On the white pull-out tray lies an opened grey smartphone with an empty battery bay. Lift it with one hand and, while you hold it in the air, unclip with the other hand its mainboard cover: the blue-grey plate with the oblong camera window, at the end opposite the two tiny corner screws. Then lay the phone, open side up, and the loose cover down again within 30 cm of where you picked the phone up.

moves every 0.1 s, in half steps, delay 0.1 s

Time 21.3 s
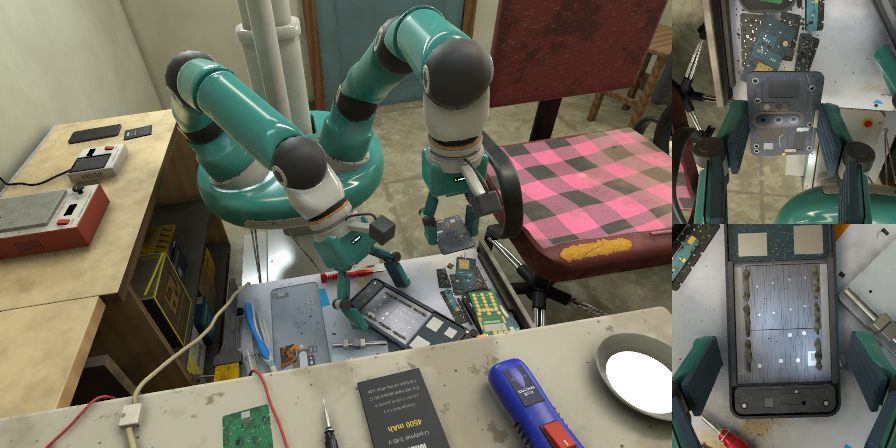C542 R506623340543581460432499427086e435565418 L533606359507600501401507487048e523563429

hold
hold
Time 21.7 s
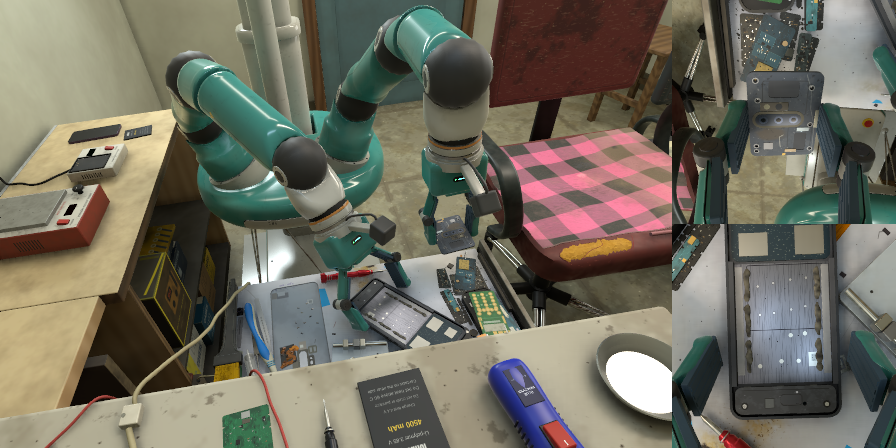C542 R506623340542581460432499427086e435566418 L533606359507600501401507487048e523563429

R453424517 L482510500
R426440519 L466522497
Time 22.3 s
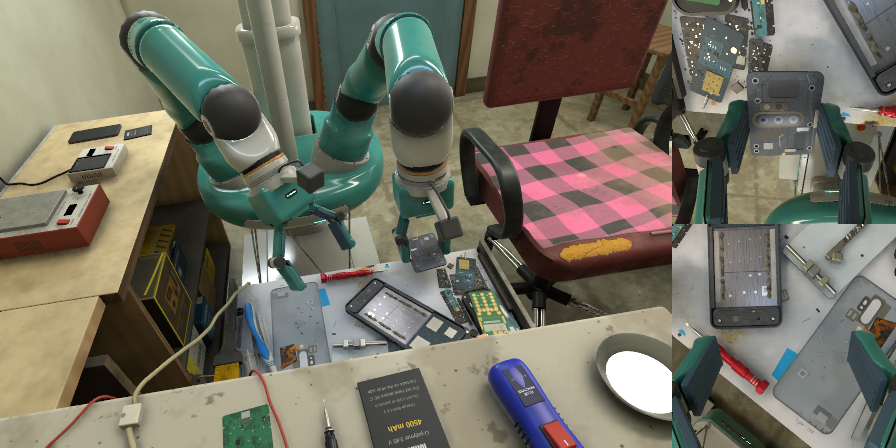C542 R484605345543581459432499427086e419551426 L522614358507600501401508487048e520562429

R463482508 L489530487
L497520490
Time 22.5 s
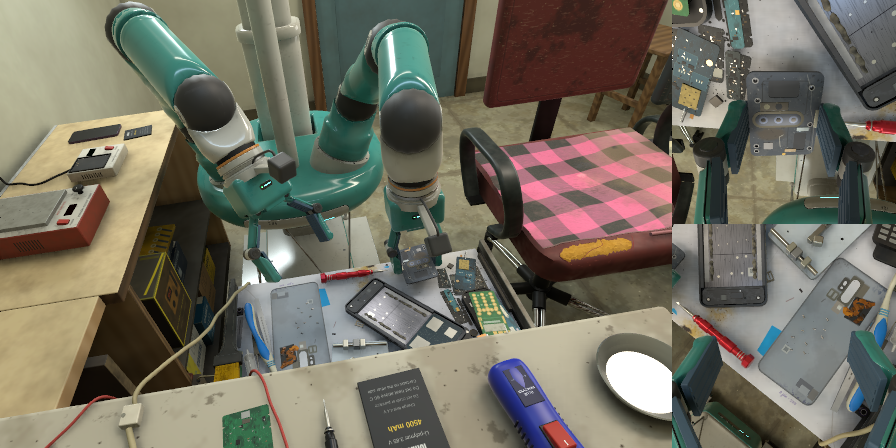C542 R478602346543581459432499427086e413548429 L520618356507600501401507487048e519564428

L500516496
L502512498
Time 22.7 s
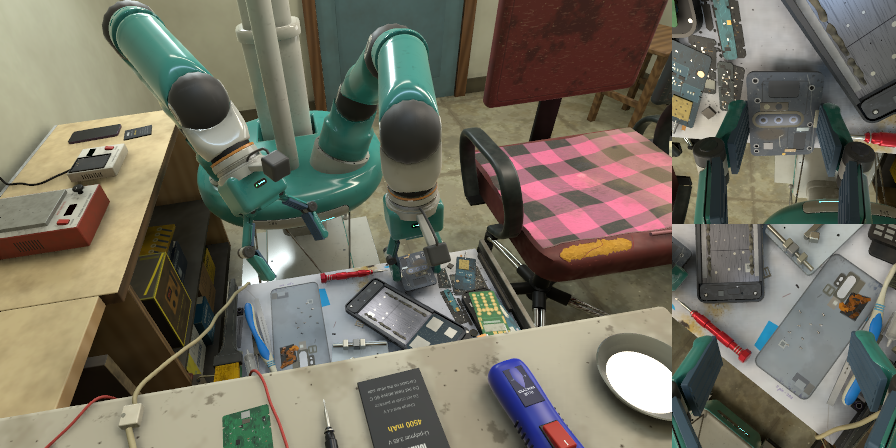C542 R478602347543581459432499427086e412548430 L520621355507600501401507487048e519565426

L502506500
hold
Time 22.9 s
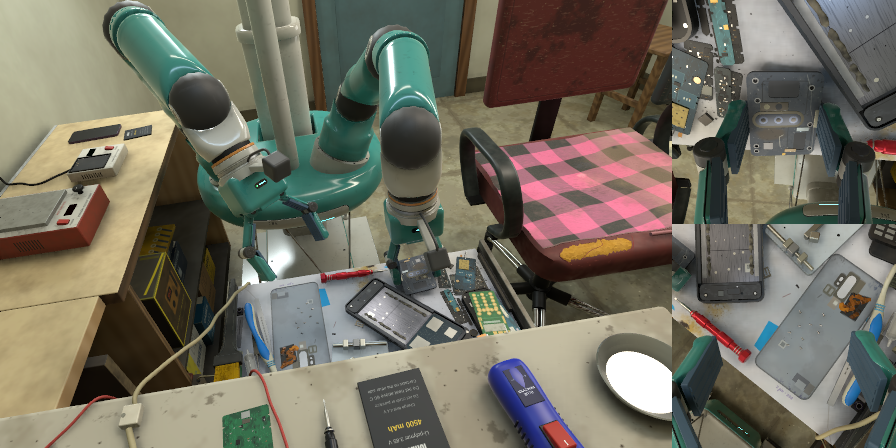C542 R478602347543581460432499427086e413548429 L520622355507600501401507487048e519565426

hold
hold
L498496502500500500510
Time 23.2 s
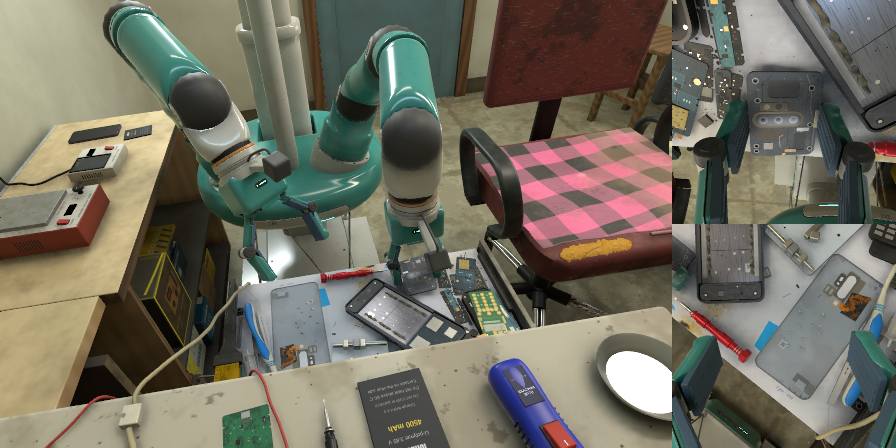C542 R478602347543581460432499427086e413548429 L520622355507600501401507487048e519565426

L498496502500500500507
hold
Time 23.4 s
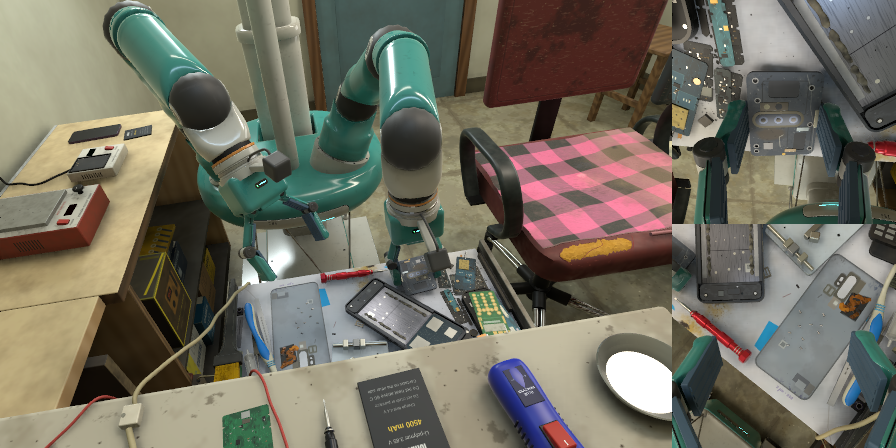C542 R478602347543581460432499427086e413548429 L520622355507600501401507487051e519565426

hold
L501484506
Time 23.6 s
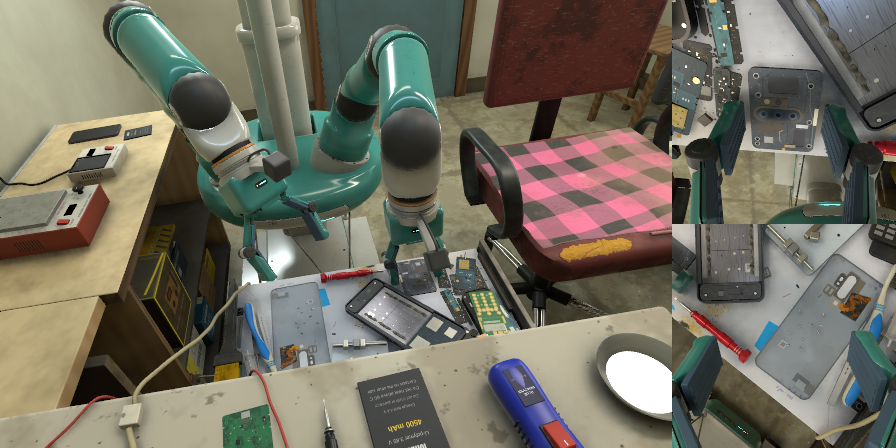C542 R478602347543581460432499427086e413548429 L520622355507600501401507487055e519565426

L500458518
L504434536
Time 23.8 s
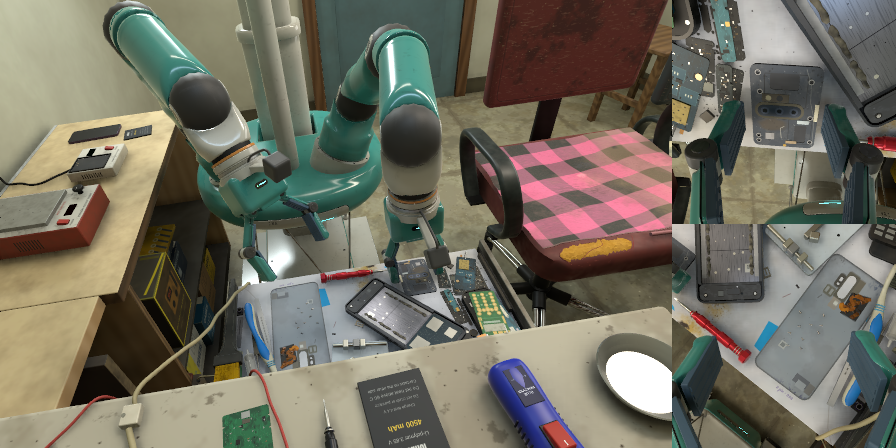C542 R478602346543581460432499427086e413548429 L520620356507600501401507487055e519565427

R498496502 L509418553
L514418561
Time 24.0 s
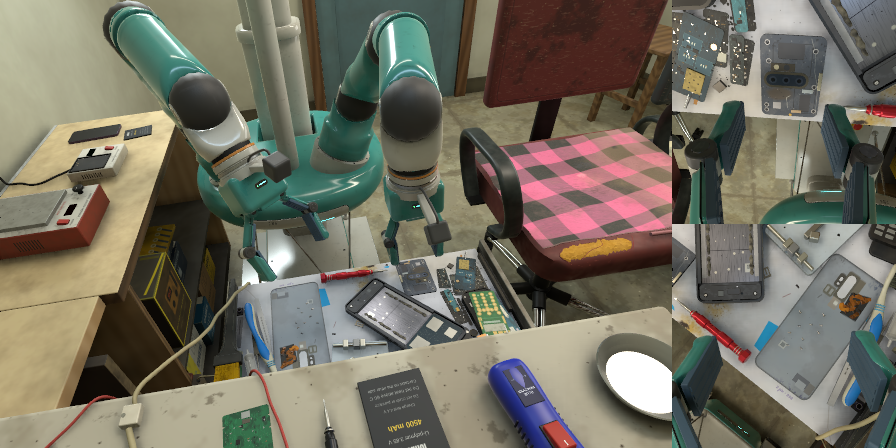C542 R478602347543581460432499427086e413548429 L521613360507600501401507487055e520561430

L516428559
L512450543
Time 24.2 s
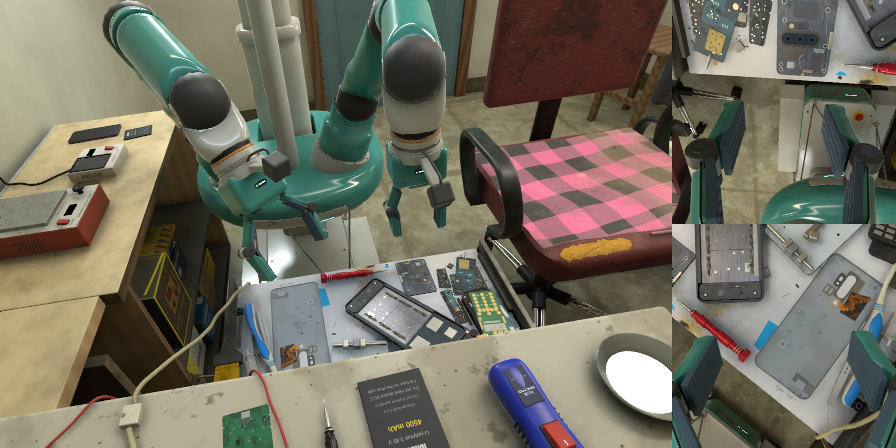C542 R477602347543581460432499427086e413548429 L522604367507600500401507487055e521555436

L506476520
L500492504
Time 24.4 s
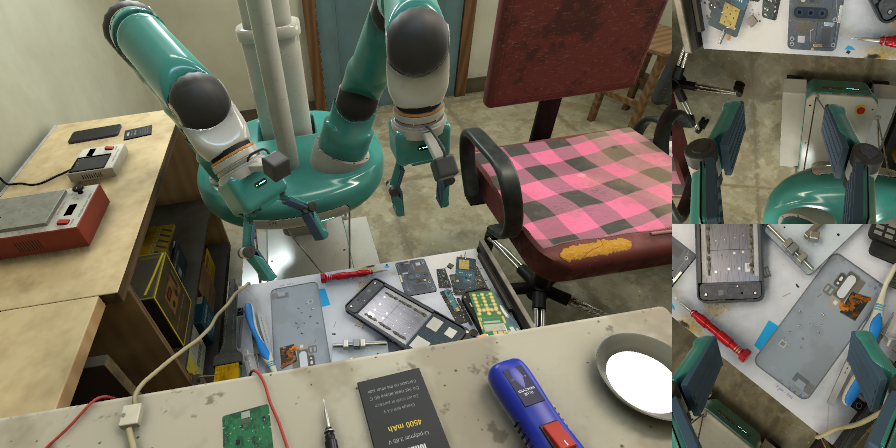C542 R478602347543581460432499427086e413548429 L523600370507600501401507487055e523551441

hold
hold
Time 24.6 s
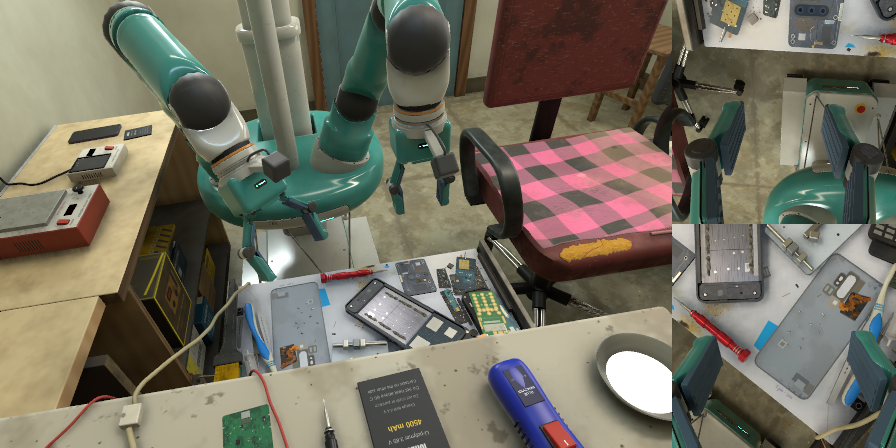C542 R477602347543581460432499427086e412548429 L523600370507600501401507487055e523551441

hold
hold
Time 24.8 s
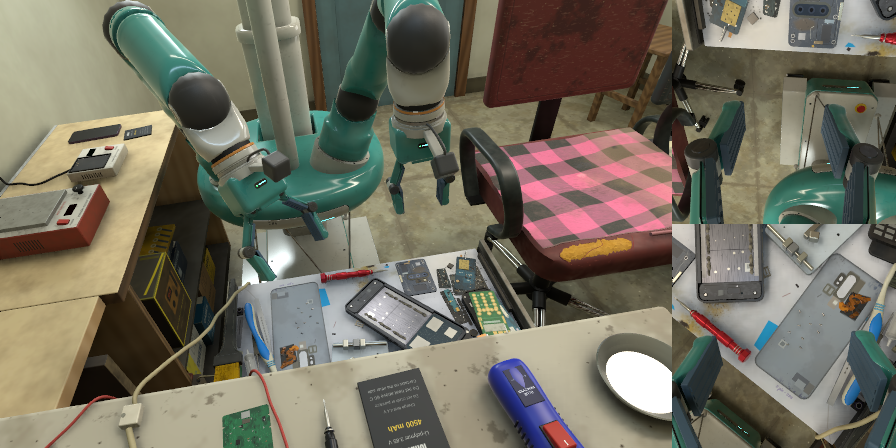C542 R478602347543581460432499427086e412548429 L523600370507600501401507487055e523551441

hold
hold
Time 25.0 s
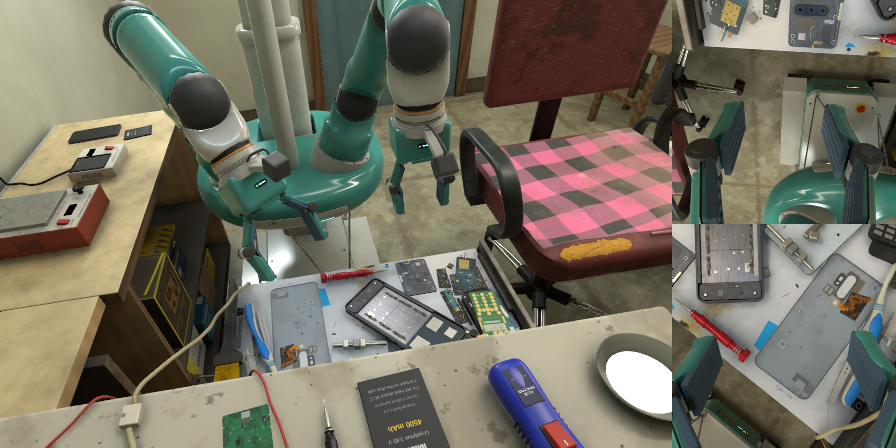C542 R478602347543581460432499427086e412548429 L523600370507600501401507487055e523551441

hold
hold
